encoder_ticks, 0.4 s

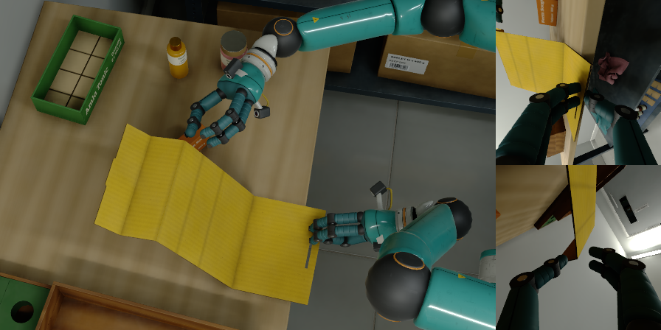R joints 82 47 -45 61 -26 38 37, 736 -63 986, 44 90 -1, -75 37 55, 31, tips 0 -25 145, 12 23 146, -12 23 146. L joints 119 21 -118 116 -151 105 -35, 516 24 827, 92 15 -36, -36 -6 -93, 0, tips 0 12 144, 12 -3 145, -12 -3 145. Torso joints 399. Base. Camera 551 533 2180, 7 -42 -91, -98 -17 0
2978,2577,1540,2738,1747,2483,2467,31,0,-25,145,12,23,146,-12,23,146,3406,2290,707,3364,328,3239,1655,0,0,12,144,12,-3,145,-12,-3,145,399,0,0,2048

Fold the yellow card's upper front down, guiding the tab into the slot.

2995,2541,1530,2730,1739,2461,2468,20,0,-19,145,12,18,146,-12,17,146,3406,2293,710,3365,334,3229,1650,0,0,-20,121,12,16,136,-12,14,136,399,0,0,2048
